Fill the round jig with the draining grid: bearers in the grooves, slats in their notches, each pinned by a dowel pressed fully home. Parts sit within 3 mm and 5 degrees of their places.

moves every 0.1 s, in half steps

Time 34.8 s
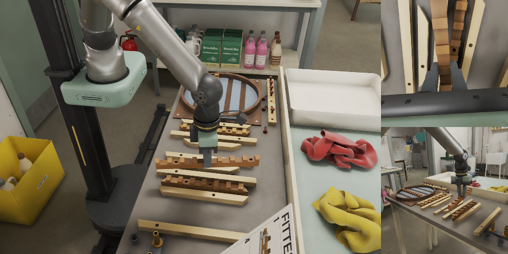C539 R510653407502600497505497400019e447538443

R526500610499460497500
R524498608496458498500
R526498610495456496500
R526500610497456497500e516478535
R526500610496456498500e519484532
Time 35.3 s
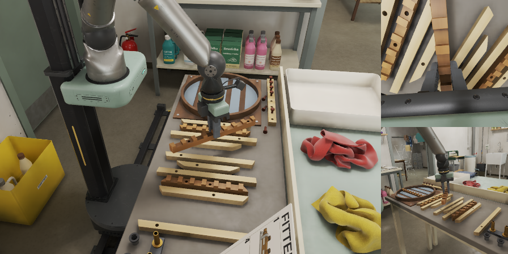C539 R517653438506600495545493411019e452530454

R526498610494456498500
R526498610497454497500
R526500610497454497500
R526500610497456497500
R527498611495458496500
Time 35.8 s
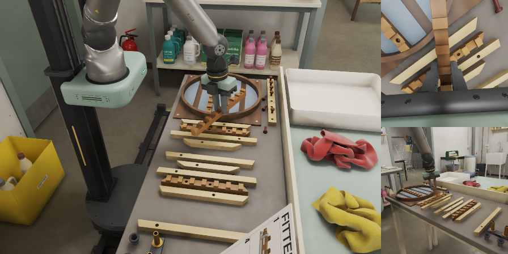C539 R523653466511599495576488436019e459526465

R526500610495458496500e535498536
R526500610497460497500
R524500610498464499500
R524504610496466498500
R525510606497470497500
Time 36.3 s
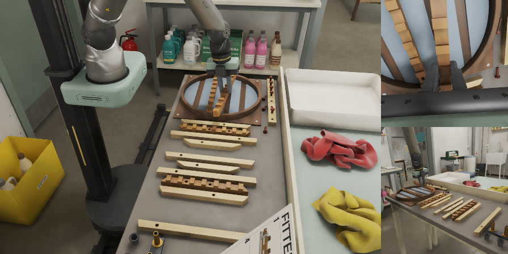C539 R531654500515599496595484473019e470526477

R521518591499480497500
R516526572500488500500
R509530541
R504528512
R500514500501500498500
